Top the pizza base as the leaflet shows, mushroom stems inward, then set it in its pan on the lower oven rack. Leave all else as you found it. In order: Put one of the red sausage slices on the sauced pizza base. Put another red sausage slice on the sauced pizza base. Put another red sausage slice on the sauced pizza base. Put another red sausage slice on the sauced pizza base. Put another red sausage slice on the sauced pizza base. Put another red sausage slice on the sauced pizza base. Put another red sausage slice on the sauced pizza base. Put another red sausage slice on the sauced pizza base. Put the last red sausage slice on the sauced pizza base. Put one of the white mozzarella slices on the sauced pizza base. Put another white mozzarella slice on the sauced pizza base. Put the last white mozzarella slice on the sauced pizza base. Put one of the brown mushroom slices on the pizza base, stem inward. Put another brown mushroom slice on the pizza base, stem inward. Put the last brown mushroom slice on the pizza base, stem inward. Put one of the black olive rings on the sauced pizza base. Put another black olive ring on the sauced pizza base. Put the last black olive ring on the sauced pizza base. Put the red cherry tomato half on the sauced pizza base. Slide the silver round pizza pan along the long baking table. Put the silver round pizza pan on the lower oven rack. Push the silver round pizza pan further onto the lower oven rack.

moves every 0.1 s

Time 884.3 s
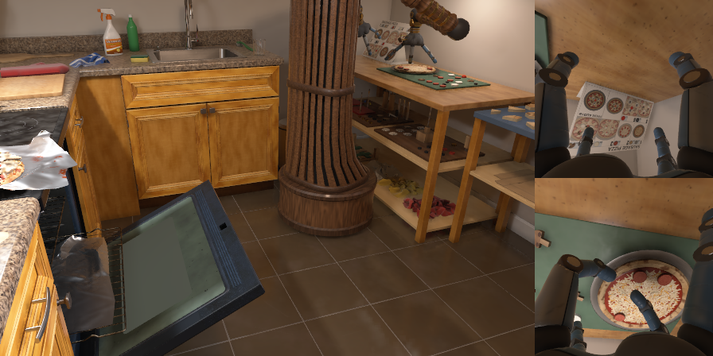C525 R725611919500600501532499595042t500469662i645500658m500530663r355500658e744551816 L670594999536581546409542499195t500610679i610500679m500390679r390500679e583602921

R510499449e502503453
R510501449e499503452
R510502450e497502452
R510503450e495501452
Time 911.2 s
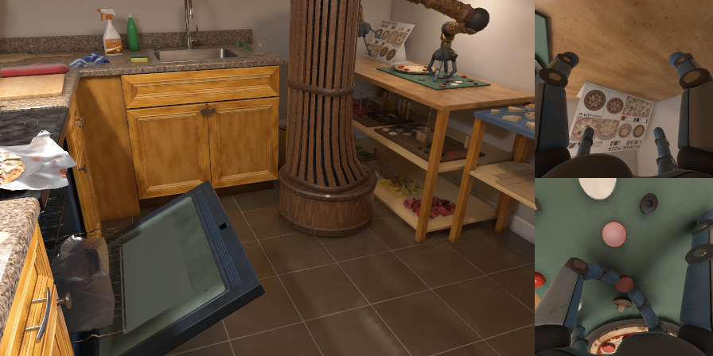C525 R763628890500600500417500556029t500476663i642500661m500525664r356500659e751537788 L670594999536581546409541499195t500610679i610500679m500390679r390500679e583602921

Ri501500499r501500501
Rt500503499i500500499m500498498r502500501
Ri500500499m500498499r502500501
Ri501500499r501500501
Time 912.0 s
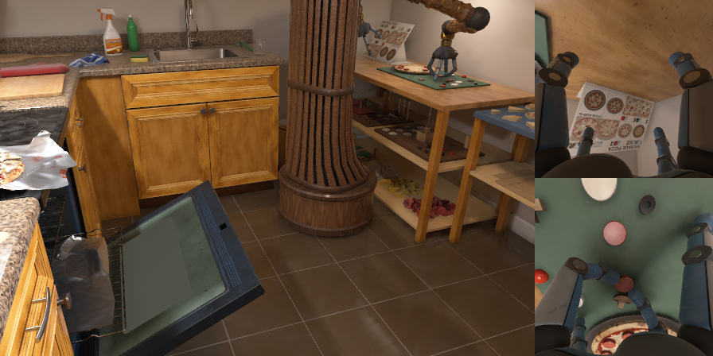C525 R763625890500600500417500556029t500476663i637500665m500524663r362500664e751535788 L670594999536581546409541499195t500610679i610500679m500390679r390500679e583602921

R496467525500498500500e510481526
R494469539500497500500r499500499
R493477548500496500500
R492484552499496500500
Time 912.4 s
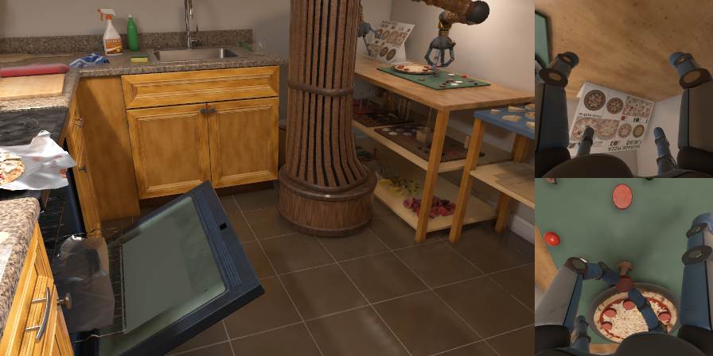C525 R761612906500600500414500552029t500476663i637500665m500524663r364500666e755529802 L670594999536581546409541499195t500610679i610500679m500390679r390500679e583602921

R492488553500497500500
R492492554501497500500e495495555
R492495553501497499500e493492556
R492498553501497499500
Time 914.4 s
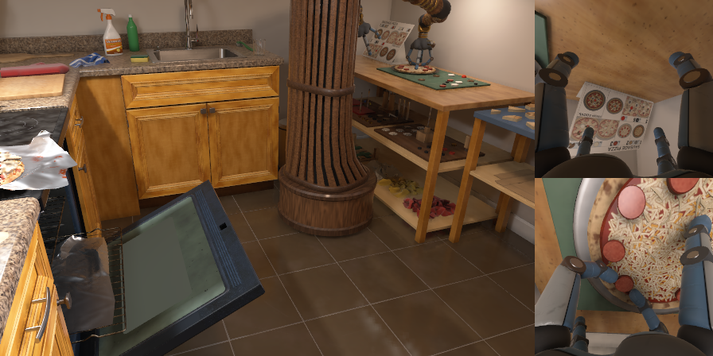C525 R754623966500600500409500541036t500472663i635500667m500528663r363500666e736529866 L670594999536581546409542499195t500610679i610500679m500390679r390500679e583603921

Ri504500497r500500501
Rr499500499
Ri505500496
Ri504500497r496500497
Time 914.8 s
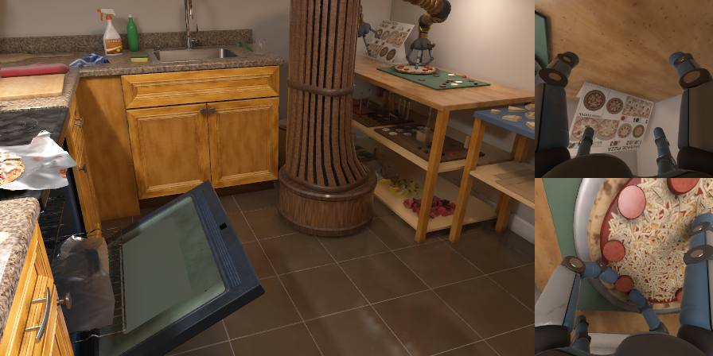C525 R755624966500600500409500541036t500472663i638500664m500528663r366500667e736529866 L670594999536581546409542499195t500610679i610500679m500390679r390500679e583603921

R500500498i505500496r494500495
Ri506500495r491500492
R499499498i505500496r495500496
Rr491500492
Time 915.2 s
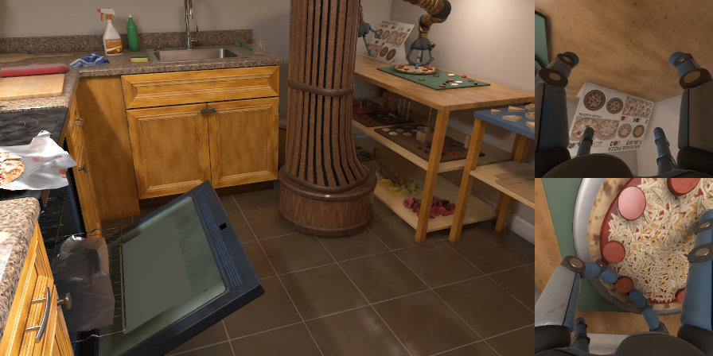C525 R755624966500600500409500541036t500472663i644500660m500528663r361500663e736530865 L670594999536581546409542499195t500610679i610500679m500390679r390500679e583603921

Ri502500498
R500495499i502500498r495500496
R500488499i503500497r496500496
R499481489500499500500t500497500m500503500r497500497
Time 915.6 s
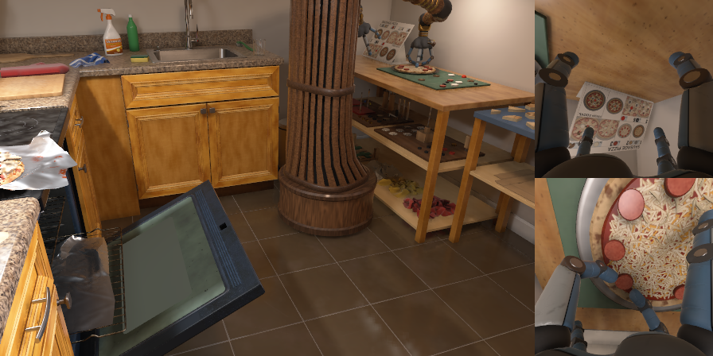C525 R754620965500600500409500540037t500472663i643500660m500528663r355500658e736529865 L670594999536581546409542499195t500610679i610500679m500390679r390500679e583603921

R498476472i504500496
R499477457500498500500e527493457
R498484448e526496451
R497491444500498501500e522501449
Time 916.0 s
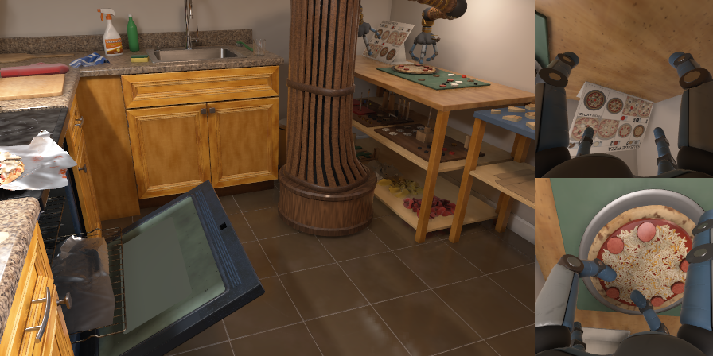C525 R753612946501600501408501538042t500469663i643500660m500531663r354500657e748526846 L670594999536581546409542499195t500610679i610500679m500390679r390500679e583602921

R497494444499497502500e517504449
R497496445e513503451
R496498445499498501500e511501451
R496498444499498501500
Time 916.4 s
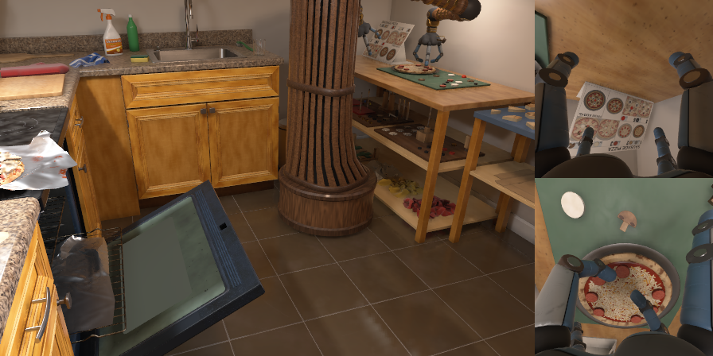C525 R752611922501600501406500535042t500469663i643500660m500531663r354500657e754527821 L670594999536581546409542499195t500610679i610500679m500390679r390500679e583602921

R496498444499498501500
R496500444499498501500
R496501444498498501500
R497501445498498501500e498498452
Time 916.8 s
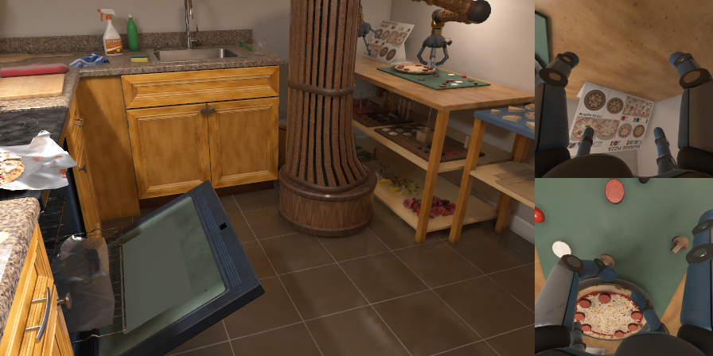C525 R750611898500600501405500532042t500469663i643500660m500531663r354500657e755528797 L670594999536581546409542499195t500610679i610500679m500390679r390500679e583602921

R496501445499498501500e495497451
R496502445499498501500e492497450
R496503445499498500500e490496450
R496503445499498500500
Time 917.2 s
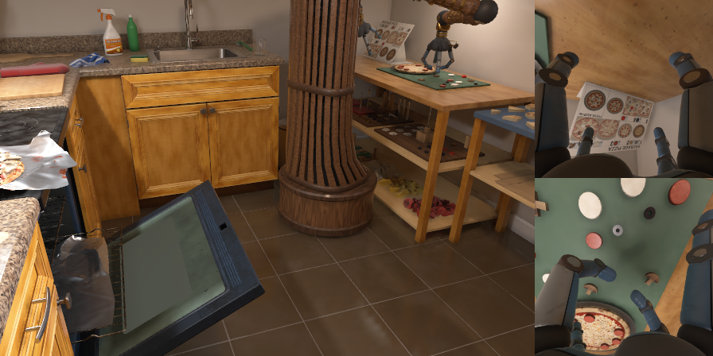C525 R748612874501600501404500529042t500469663i643500660m500531663r354500657e751526773 L670594999536581546409542499195t500610679i610500679m500390679r390500679e583602921

R496503445
R496504446499498501500
R496505446
R496506449499498500500
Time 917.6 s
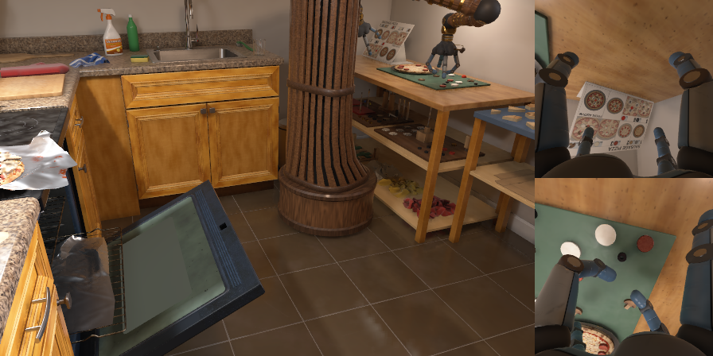C525 R747614850500600501404500526042t500469663i643500660m500531663r354500657e741524750 L670594999536581546409542499195t500610679i610500679m500390679r390500679e583603921

R496507454499498500500
R497508462499498500500
R498509473
R498508484
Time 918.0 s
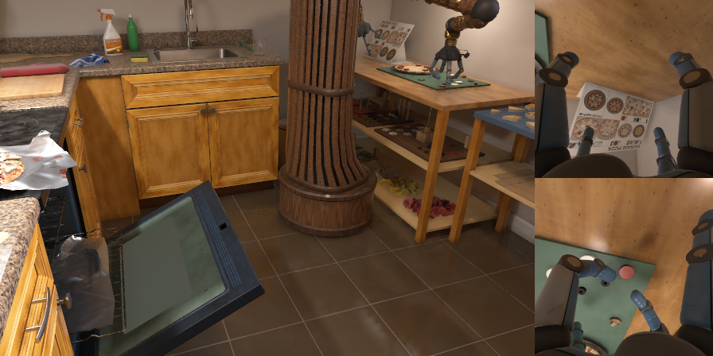C525 R746618835500600500403500524042t500469663i643500660m500531663r354500657e732522735 L670594999536581546409542499195t500610679i610500679m500390679r390500679e583603921

R498505493
R499502499
hold
R499499500
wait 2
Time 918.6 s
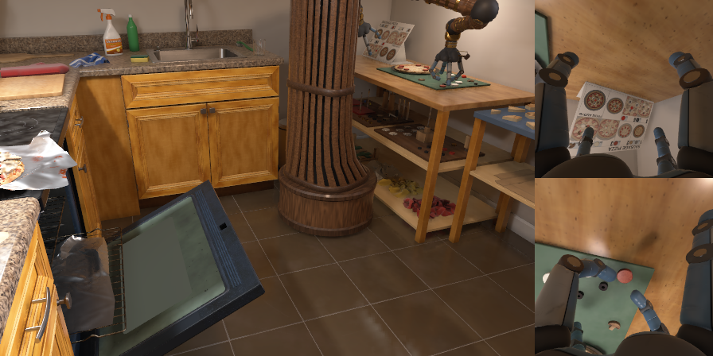C525 R746620834500600500403500524042t500469663i643500660m500531663r354500657e731523734 L670594999536581546409541499195t500610679i610500679m500390679r390500679e583603921

hold
hold
R498499501
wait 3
R497507501
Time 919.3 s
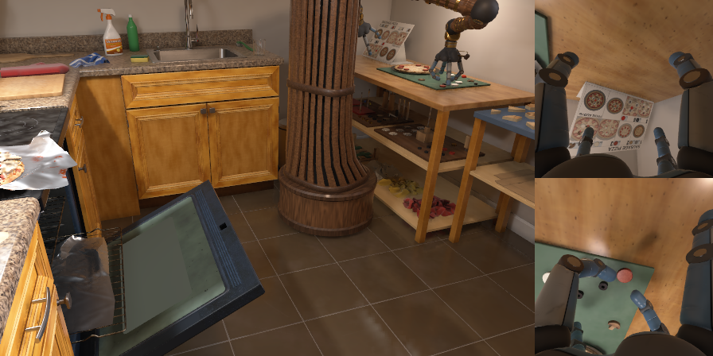C525 R745620834500600500403500524042t500469663i643500660m500531663r354500657e731523734 L670594999536581546409541499195t500610679i610500679m500390679r390500679e583603921

R496515502
R497516502
R498513501t500503500i503500497m500497500
R498509499t500506500m500495500
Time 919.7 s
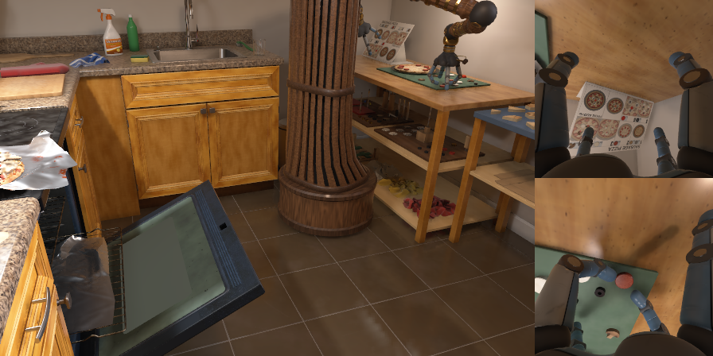C525 R745626835500600500403500524041t500470663i643500660m500530663r354500657e731527736 L670594999536581546409541499195t500610679i610500679m500390679r390500679e583603921

R499505499m500495500
R499501500t500505500m500495500
Rt500505500m500495500
Rt500500499m500499500
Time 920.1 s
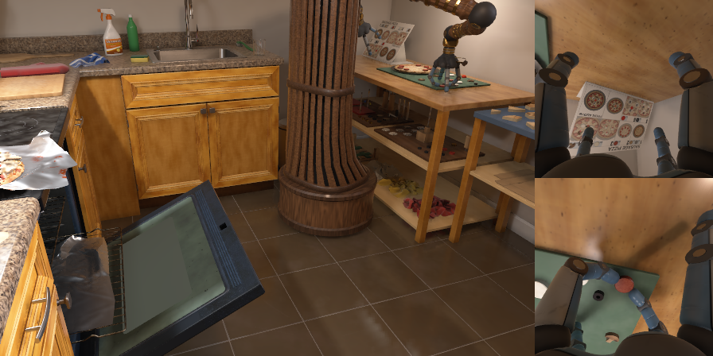C525 R745628834500600500403500524030t500476663i642500661m500525664r354500657e731528736 L670594999536581546409541499195t500610679i610500679m500390679r390500679e583603921

Rt500500499i502500498m500498498r503500503
Ri501500499r506500505
Rt500503499i500500499m500497498r506500505
Ri501500499
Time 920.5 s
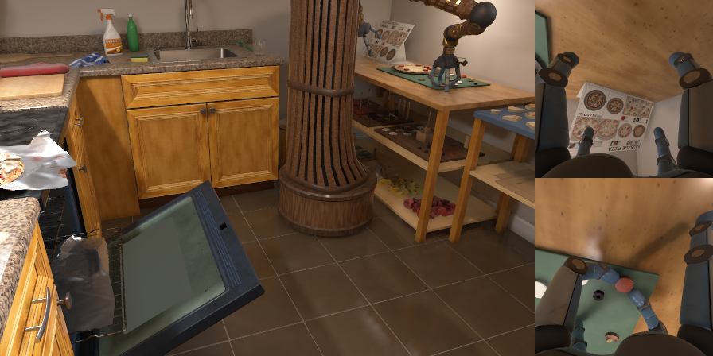C525 R745628835500600500403500524029t500476663i640500663m500525663r359500662e731528736 L670594999536581546409541499195t500610679i610500679m500390679r390500679e583603921

Ri501500499r504500503
R499498500
R499492500
R499485502
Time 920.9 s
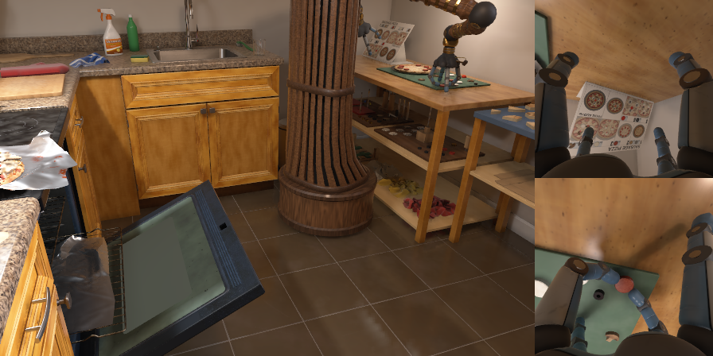C525 R745627835500600500403500524029t500477663i637500665m500525663r362500664e731527736 L670594999536581546409541499195t500610679i610500679m500390679r390500679e583603921

R498477515500498500500
R497471529500497500500
R497474541500497500500
R497482548500496500500
